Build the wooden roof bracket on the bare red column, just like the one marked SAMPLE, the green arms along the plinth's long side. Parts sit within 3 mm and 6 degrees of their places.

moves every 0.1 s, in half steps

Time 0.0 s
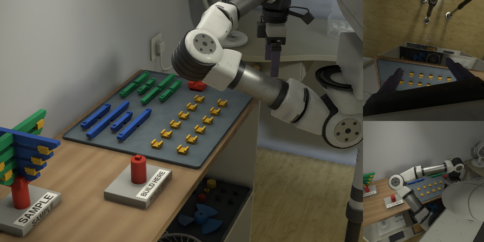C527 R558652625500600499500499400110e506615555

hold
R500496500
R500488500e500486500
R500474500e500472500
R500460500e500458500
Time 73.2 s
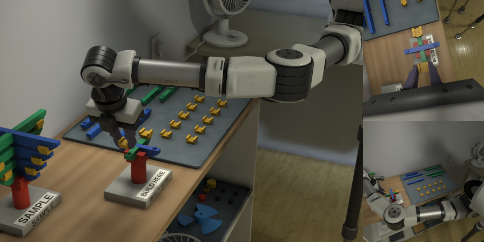C527 R468665543516593534592499460025e549612520

R493522473
R497516491
hold
hold
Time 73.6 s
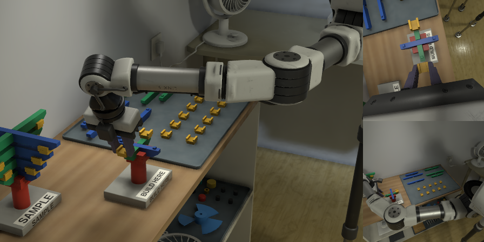C527 R467668540516593534592499460025e548613520

hold
hold
R498500501
hold
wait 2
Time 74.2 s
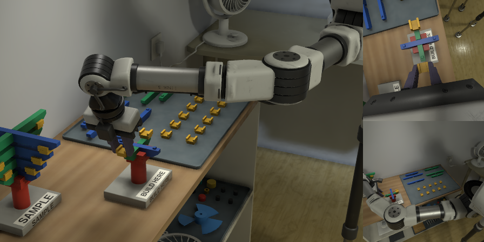C527 R467668540516593534592499460025e548613520

R506502511
R509504522
R512504530
R511504528
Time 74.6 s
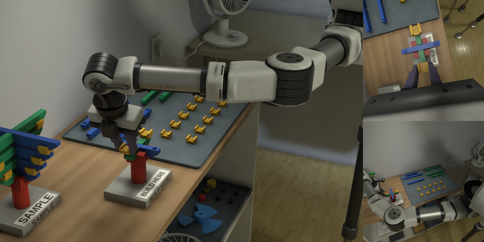C527 R469668545516593534592499460025e549613519

R508504516
R504504507
R501506502
R500506500
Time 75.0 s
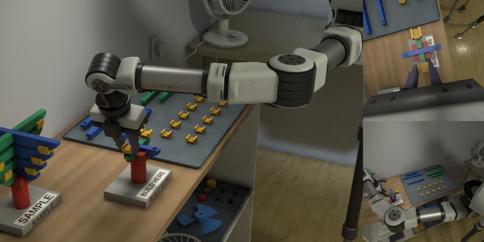C527 R470669546516593534592499460025e550614519

R499506498
R500506500
hold
R500502500
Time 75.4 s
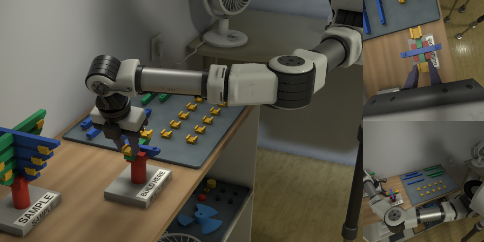C527 R470670546516593534592499460025e550615519

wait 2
R500500500499498498515
hold
R500500500500500500500
R500500500
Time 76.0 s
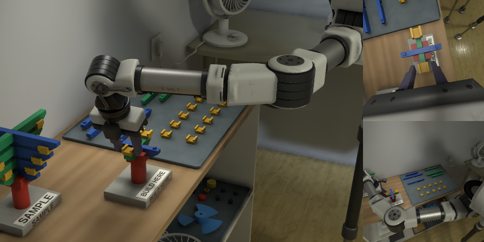C527 R470670546516593534592499461040e550615519

R500494500
R500482500
R503470509
R509462527
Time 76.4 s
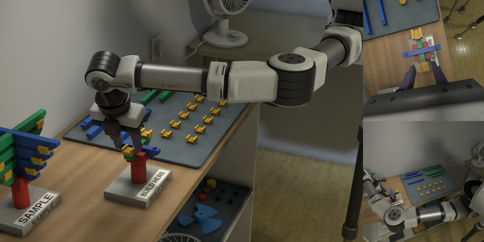C527 R470667547516593534592499460040e550613519

R518466555
R528478583
R535490604e509486495
R538496614e505490496
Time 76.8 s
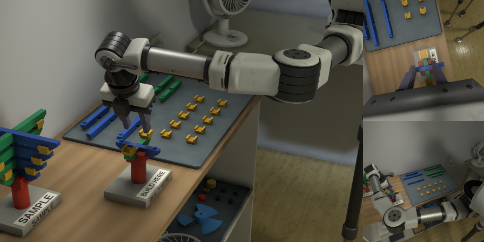C527 R475663562516593534592499460040e552610517

R540502613
R540506615
R540514615
R539512616
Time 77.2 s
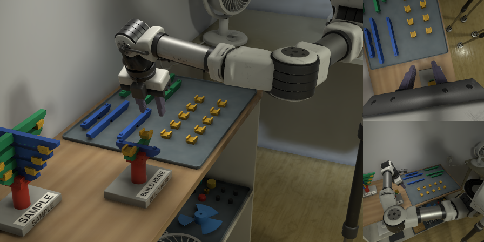C527 R483664584516593533592499460040e551610518

R538514614
R538516614
R538518614
R538518614
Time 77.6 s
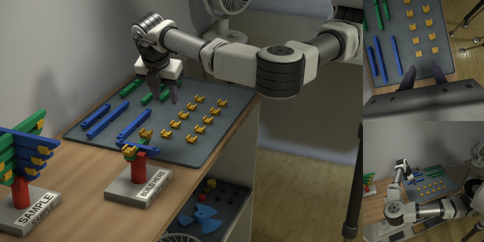C527 R490667607516593534592499460040e544611523

R540520613
R540522613
R537526612
R537528612
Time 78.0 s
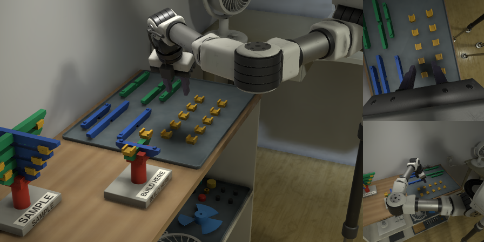C527 R498671629516593534592499460040e534612532

R539530611
R537530612
R537534610
R536538608
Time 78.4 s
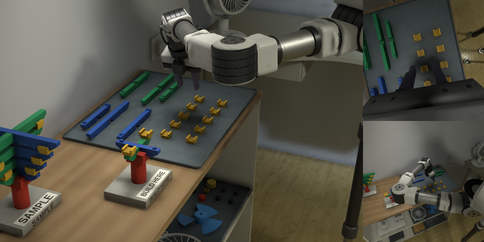C527 R505677649516593533592499460040e524615547

R536544602503498501500
R534548594
R527548575
R518548555500500500500
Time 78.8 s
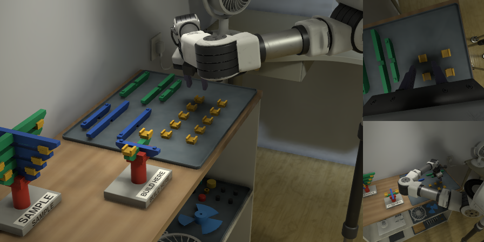C527 R512687670515593534592499461040e517619562

R511542532
R505532515
R499518504
hold
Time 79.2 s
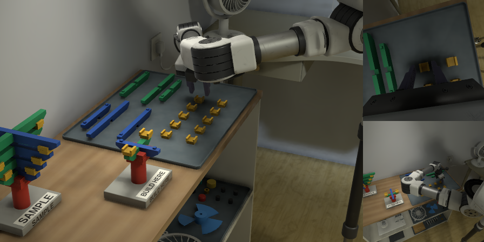C527 R514693675515593534592499461040e516623567

R499502498
hold
hold
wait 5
R500508500
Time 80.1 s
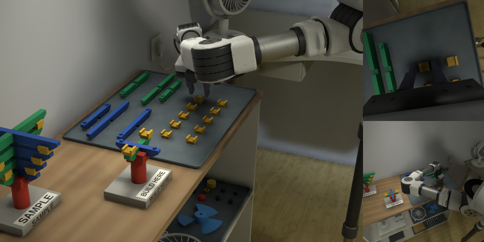C527 R514694674515593534592499461040e516623567

R499514498
R499520498500502500500
R499520498
R500518500
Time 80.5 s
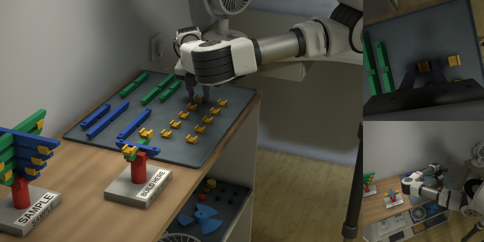C527 R513697674516593534592499460040e516624567

R500512500
R500506500
R500504500
hold
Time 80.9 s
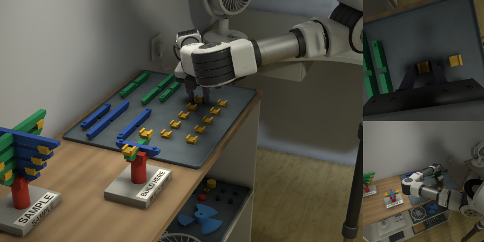C527 R514699674516593534592499460040e516625567

R500500500500500500460
hold
hold
hold
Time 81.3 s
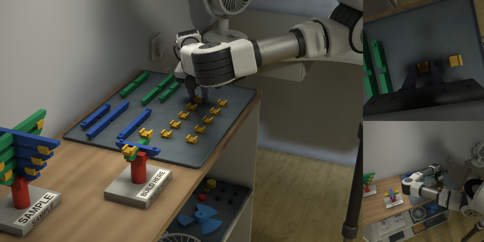C527 R514699674516593534592499460026e516625567

hold
hold
R500494500
R500482500
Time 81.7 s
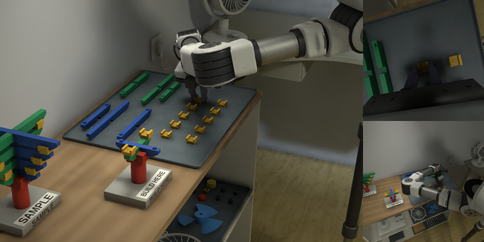C527 R514698674516593534592499460025e516625567

R498464488500494500500
R493446466500486500500
R488436439500476500500
R483438417500468500500
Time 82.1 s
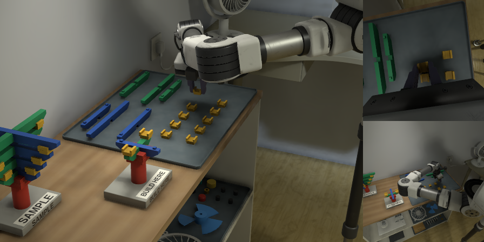C527 R512688666511593536596500471025e518619560

R480448401500462500500
R477456394499458498500
R478462389499458498500
R478466389500458500500
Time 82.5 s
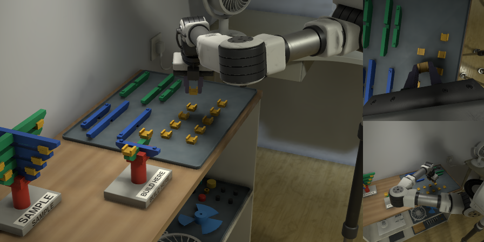C527 R508679645501593538600499499025e529612539

R477468387500460500500
R475470388500458500500
R477474386499458498500
R477476386498458501500
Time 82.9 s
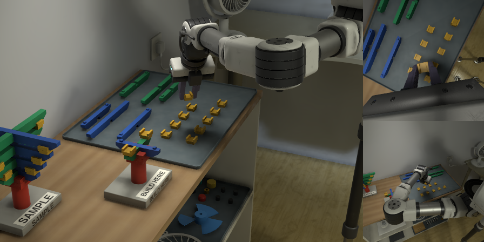C527 R503673622490593537596499528025e545607522

R476476384498460501500
R476478384500458500500
R478480383500458500500
R478482383500458500500
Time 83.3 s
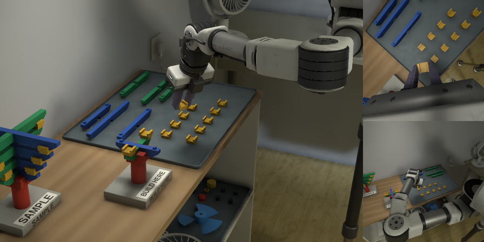C527 R499669599480593532584500554025e563603511

R478482383500460500500e582490468
R477484381500458500500e578494474
R477488381500458500500e568496482
R479490380497458499500
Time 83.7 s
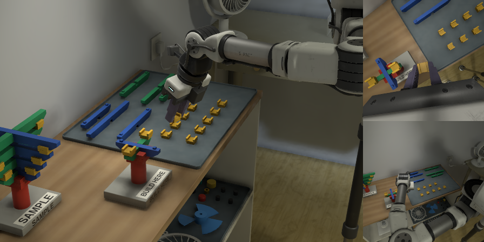C527 R494666576472593525565499576025e579601506

R480492384497460499500
R480494391498462501500
R482500403500468500500
R486506420500474500500
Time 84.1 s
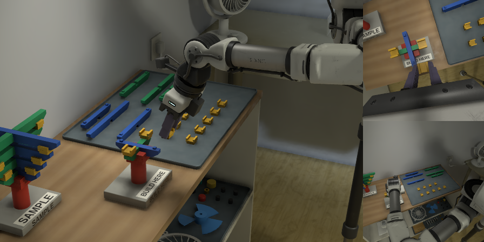C527 R491665557467593518547500588025e589600504

R490512444500482500500
R494516470
R498514488
R499508498
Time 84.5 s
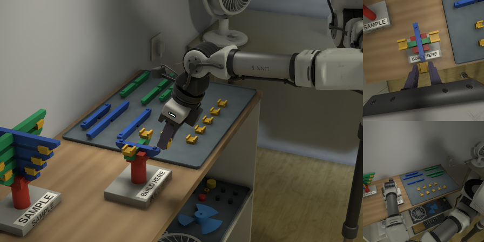C527 R490668549466593515540500592025e591601504

hold
hold
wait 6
R489502506
R478504511
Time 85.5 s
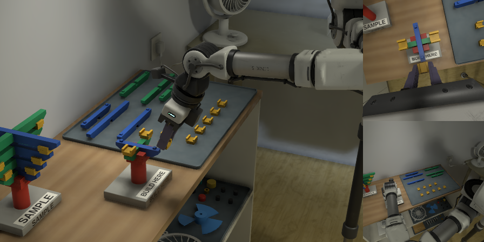C527 R489668550466593515540500592025e590601504

R471506514
R472504511
R482504508
R491504503
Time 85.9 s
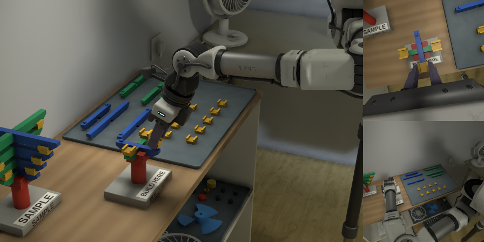C527 R484669552466593515540499592025e584602505

R498506501
R500506500
R500506500
R500506500
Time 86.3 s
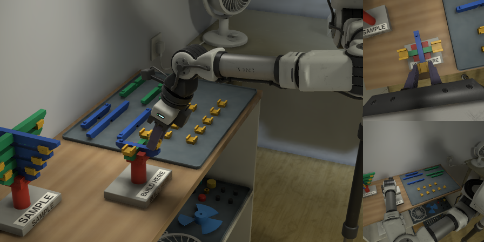C527 R483670552466593515540500592025e584602505

hold
hold
hold
R500500500500500500515
hold
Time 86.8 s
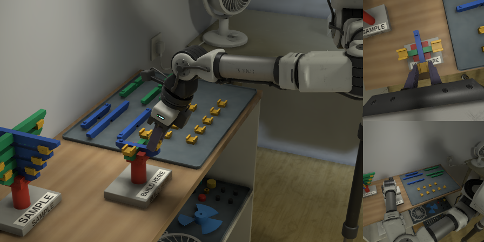C527 R483670552466593515540500592025e584603505

hold
hold
hold
R500488500
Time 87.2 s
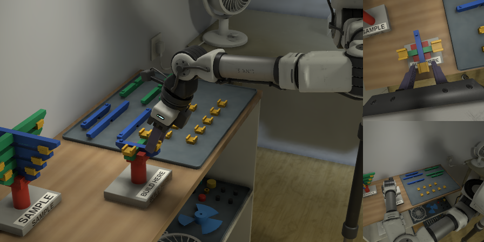C527 R483670552466593515540500592040e584603505

R503472501
R508450516500506500500
R515438537500516500500
R528444571500528500500
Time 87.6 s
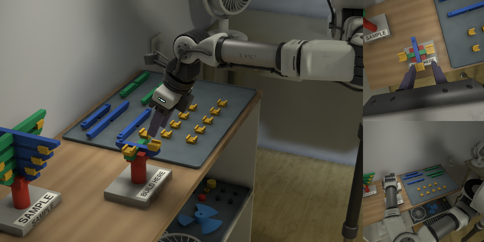C527 R485662555467593517544500590040e584599505

R537460597500536500500
R544480614500542500500
R546494618500542500500
R547506617500542500500
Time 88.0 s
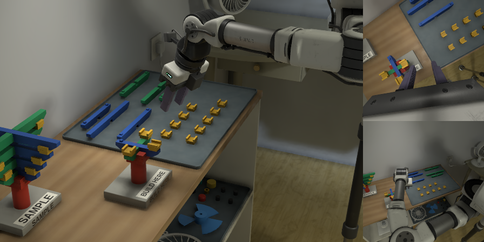C527 R493657576472593525566500575040e580596506

R546512618500542500500
R545516616502544499500
R547520615502544499500
R549524614500542500500
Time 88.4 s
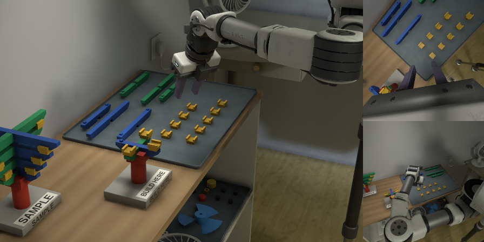C527 R503660602482593533587500549040e569598510

R547528615500542500500
R546530613500542500500
R546532611500542500500
R545534609500542500500
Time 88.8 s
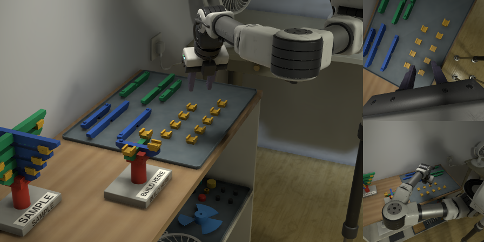C527 R513666624491593536597500523040e552600518

R545538609501542497500e408532571
R546542607502542499500e412536578
R546546607500542500500e414536583
R545548603500542500500
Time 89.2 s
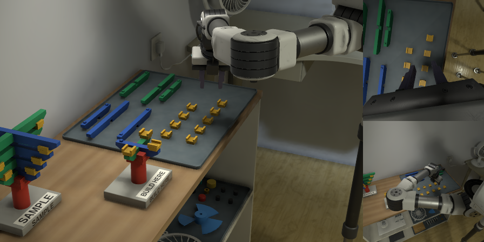C527 R522675646503593537600500493040e534607533

R544552601500542500500
R539556592500538500500
R535558581500536500500
R526556559500528500500
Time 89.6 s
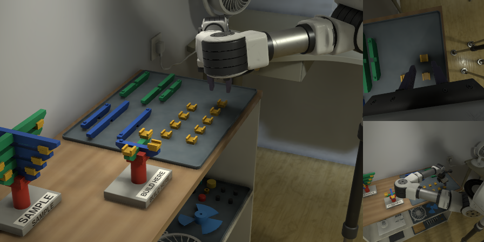C527 R529685661512593535595499470040e521614552

R518552540502520499500
R509540520502510499500
R503526508501504502500
R500512500501502502500
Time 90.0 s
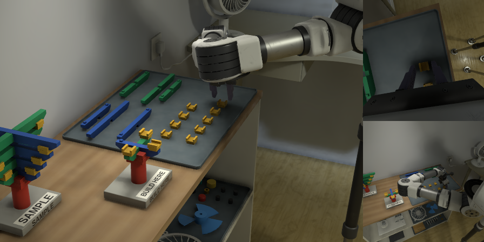C527 R531693667515593534592500461040e518619559

R500504500
hold
hold
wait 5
R500508500
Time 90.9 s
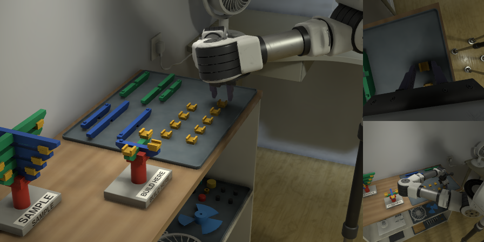C527 R531694667515593534592500460040e518620559

R500516500
R500522500
R500522500
R500518500
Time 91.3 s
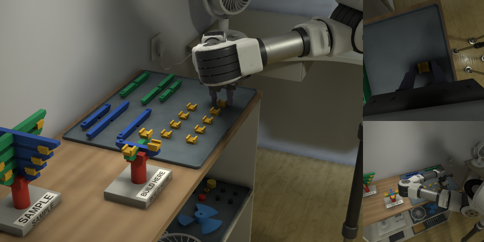C527 R531697667515593534592500460040e518621559

R500512500
hold
R500502500
hold
R500500500500498500460
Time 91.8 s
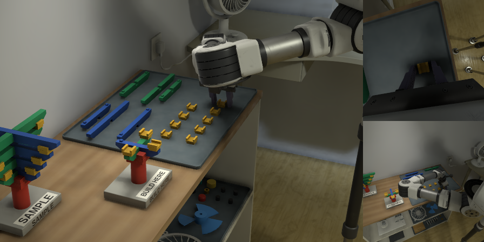C527 R531699667515593534592500460040e518622560

hold
R500500500500500500500
hold
hold
hold
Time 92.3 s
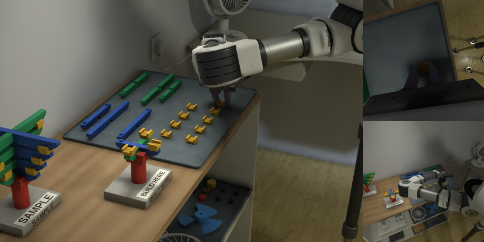C527 R531699667515593534592500461025e518622560

R500494500
R500482500
R494464489500496500500
R484444472500486500500
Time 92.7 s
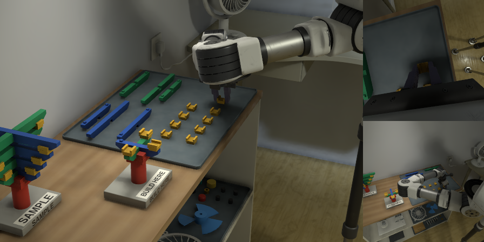C527 R530694666514593535593500462025e519620559

R470432447500476500500
R457432428500466500500
R449440416500462500500
R444448409500458500500
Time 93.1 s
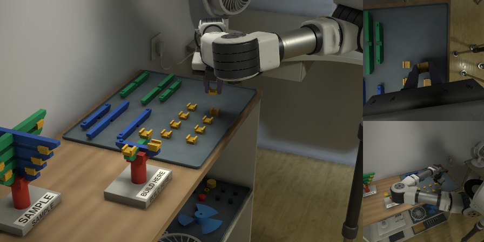C527 R522681651505593537599500485025e526612544

R443452405500458500500
R442456401500458500500
R442460401499460498500
R439464400499458498500
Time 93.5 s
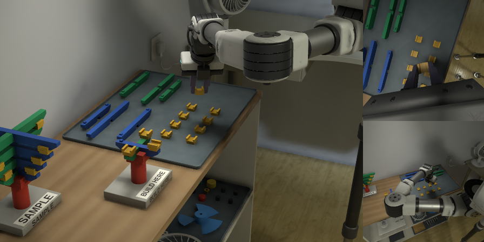C527 R510673632495593537599499514025e540605527

R439466400500458500500
R441468398498458501500
R441470398498460501500
R441472398500458500500e558490466
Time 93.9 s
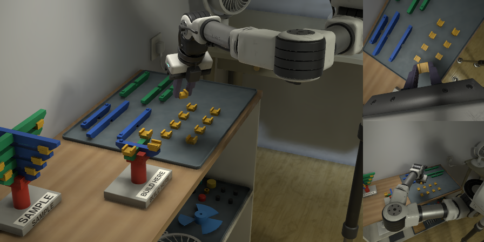C527 R498666612485593534591500541025e553601517

R440476396500458500500
R440478396500458500500
R440480396498460501500
R440482396500458500500
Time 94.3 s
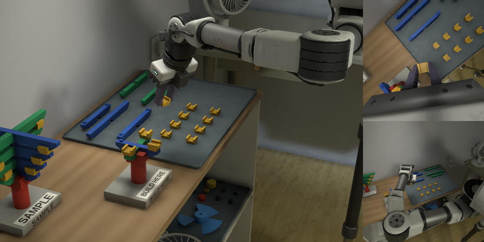C527 R486662591476593528576500566025e563599512

R439486394500458500500
R441492391501458502500
R442500397498460501500
R446508402498462501500
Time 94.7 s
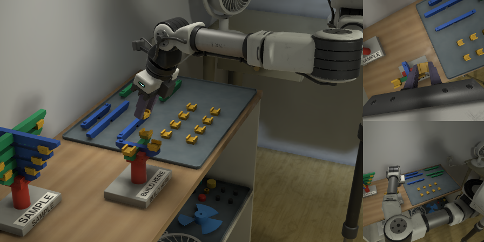C527 R475661570469593520554500584025e568598510

R454518418498468501500
R466530437501474502500
R479532463501484502500
R490528482498492501500
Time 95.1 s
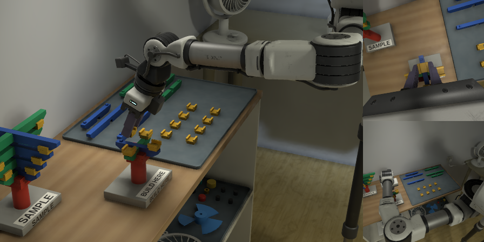C527 R468666559466593515540500592025e568600510

R496518495
hold
hold
hold
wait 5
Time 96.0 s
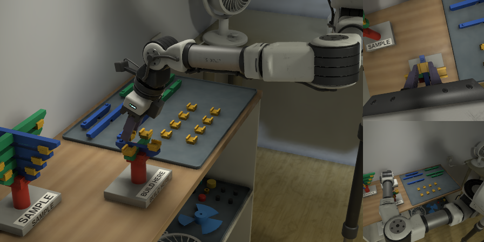C527 R468668559466593514540501592025e568600510

R491502503
R481504506
R476504510502498499500
R478504509
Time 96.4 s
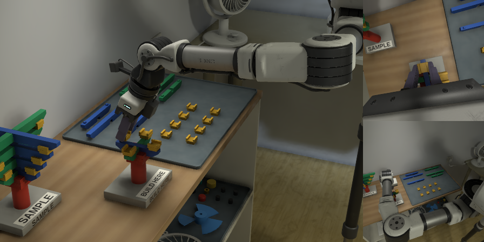C527 R465669560466593515539500592025e565601511

R485504507
R492504503
R498504501
R500506500
